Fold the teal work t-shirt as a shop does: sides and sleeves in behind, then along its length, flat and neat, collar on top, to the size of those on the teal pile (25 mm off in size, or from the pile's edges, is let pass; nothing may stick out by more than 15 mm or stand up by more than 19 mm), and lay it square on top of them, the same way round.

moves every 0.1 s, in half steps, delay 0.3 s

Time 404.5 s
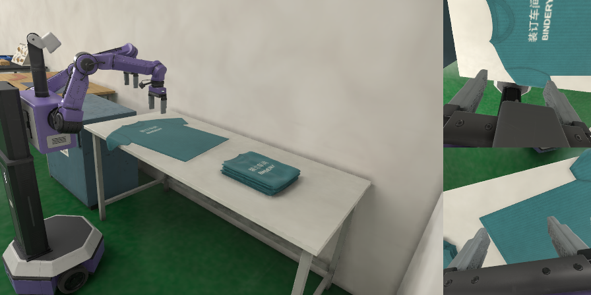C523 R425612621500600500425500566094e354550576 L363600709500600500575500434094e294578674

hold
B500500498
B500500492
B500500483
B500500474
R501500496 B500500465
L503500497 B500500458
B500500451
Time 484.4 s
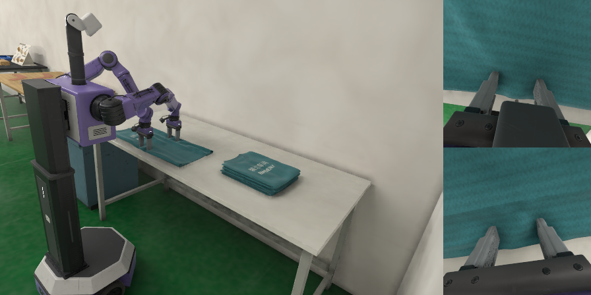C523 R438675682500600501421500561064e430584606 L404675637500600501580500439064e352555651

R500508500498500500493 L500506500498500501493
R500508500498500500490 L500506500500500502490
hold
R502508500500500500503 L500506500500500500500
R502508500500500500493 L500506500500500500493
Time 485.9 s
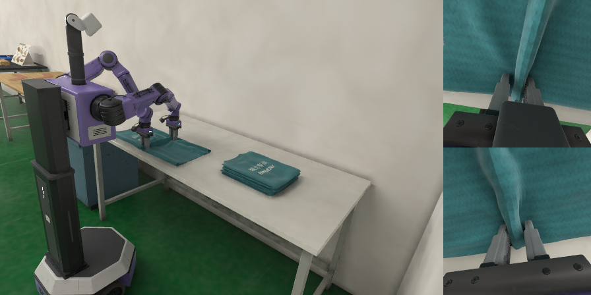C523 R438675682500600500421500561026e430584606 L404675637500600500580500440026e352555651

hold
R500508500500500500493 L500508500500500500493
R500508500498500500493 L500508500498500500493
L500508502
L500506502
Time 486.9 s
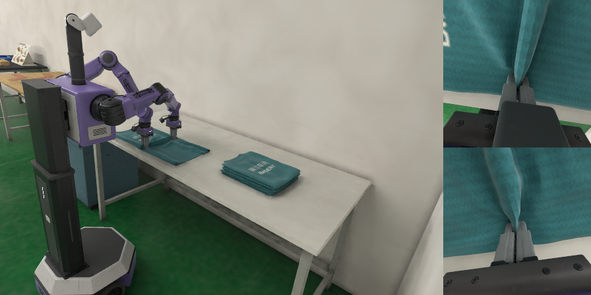C523 R438675682500600500421500561007e430584606 L404675636500600500580500440009e352555651

hold
hold
hold
hold
hold
L500506502
hold
hold
L500508502
hold
hold
hold
hold
L500506502
hold
L500508502
hold
hold
hold
hold
R502510500 L500506502
hold
L500508502
hold
R500508500
hold
hold
hold
L500506502
hold
hold
L500508502
hold
hold
hold
L500506502
hold
L500508502
hold
hold
hold
hold
R502510500
hold
L500506502
R500508500
L500508502
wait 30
R500500500500498502500 L498500501
R498492501 L497492503
R497482503501498502500 L495482505501500502500
R495474505501498502500 L493474504
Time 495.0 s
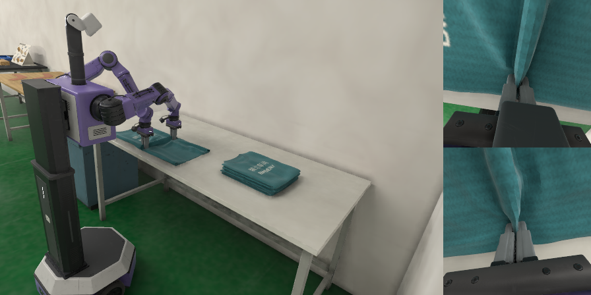C523 R438675682500600500421500561007e430584606 L404674637500600500580500440009e352555651

R492466506 L491468504501500502500
R490464506501500502500 L491464504501500502500
R490462508503500505500 L490462508503500503500
R489462510503500505500 L487462509503500505500
R487460511503500505500 L487460511503500505500
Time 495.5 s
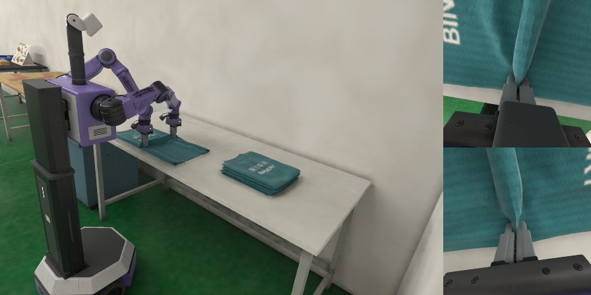C523 R437670683499600501420498560007e430581605 L402669637499600501580501440008e349551651

R483460512504500507500 L485460511504500507500
R480456514504500507500 L480458514504500507500
R478456515506500508500 L477458517506500508500
R475456518506500510500 L475456518506500510500e475476500
R472454520508500510500 L472456520508500510500e475476500
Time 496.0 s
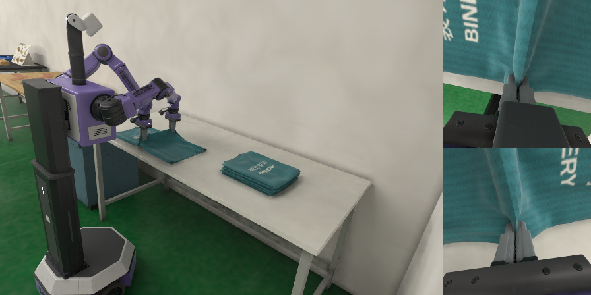C523 R434661685495600504420493560007e430577604 L400661640495600504580506440008e345546650

R469454523507500512500 L469454523509500513500
R467454525509500513500 L467454525509500513500
R465454526509500513500 L465452526509500513500
R465452526511502513500 L463452526509500513500
R462450528511502513500 L460452529511500515500
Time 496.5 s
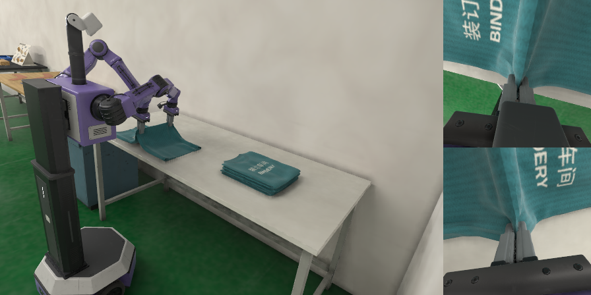C523 R428652689487599509421485559007e429574604 L394652644488599509579515440008e339541650

R462450528511502515500 L460452529511500515500
R460450527511500515500 L460450529511502515500
R462450528511500513500 L460450529511502515500e469480490
R462450529509500513500 L460450529511502515500
R462450529509502513500 L460450529511500513500
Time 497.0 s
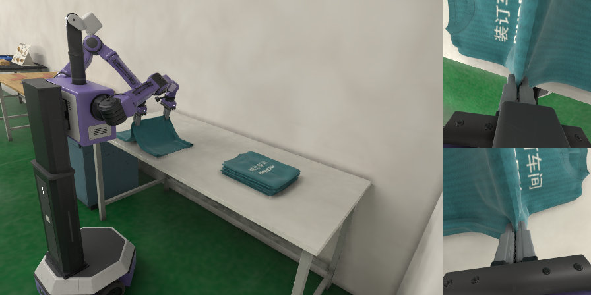C523 R421642695478596516423473558007e428572604 L386642650479597516577526442008e333535647

R460450529509502513500 L459452531511500513500
R460452527509502513500 L459452531509500513500
R460452529511500513500 L459452531509502515500
R460452529511502513500 L457452530509502515500
R460452529509502513500 L457454530509502515500e469484492
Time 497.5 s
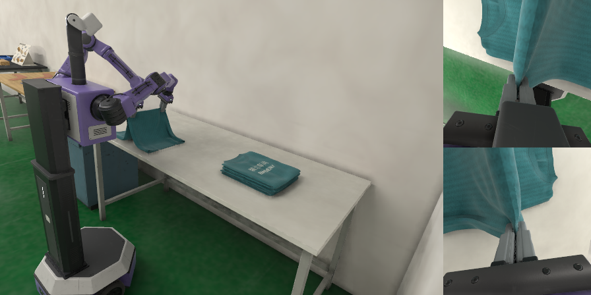C523 R412632701470593522427463557007e425571605 L378632656471593523574537443008e326531645

R460452529509502513500 L457454530511502513500e464488503
R460454527509502513500 L458454529511502513500e461494515
R462456528509502513500 L458456529509502513500e461498523
R463456526509502513500 L460456529509502513500e461500525
R465456524510502511500 L460456529509502513500e461502525
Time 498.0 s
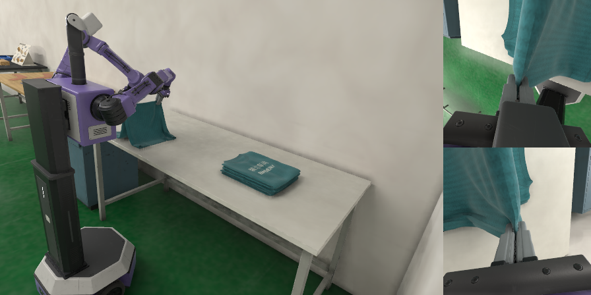C523 R404622707463588529431453555007e421572607 L369622663463588529569547445008e318528644

R465458524510502511500 L462456528510502511500e463504526
R467458523510504511500 L463458526510502511500e463504526
R468460521510504511500 L463460526510504511500e465506524
R470460519510506511500 L463462526509504513500e465508524
R473460518510506511500 L465462524510506511500e465508524
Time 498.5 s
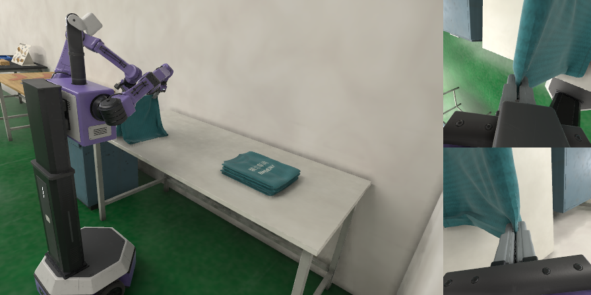C523 R397613712456583535436444553007e417572609 L361613668457583535564555447008e310528650

R475462516508506510500 L466462522510506511500e465510524
R476464514508506510500 L467464523508506510500e466510522
R476466513508506508500 L468468521508506510500e468508513
R479468511508506508500 L470468521508506508500e470506511
R483470510508506508500 L473470518508506508500e470508513
